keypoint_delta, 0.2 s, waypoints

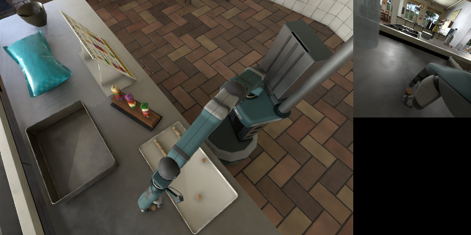R -101 786 -18, 14 94 -31, -92 0 -40, 15, tips 15 26 124, 16 68 125, 6 43 74. Camera 810, -1 90 44, 100 1 0

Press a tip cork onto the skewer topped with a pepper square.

R500504501495500497503500501t500501500i500499500m500500500
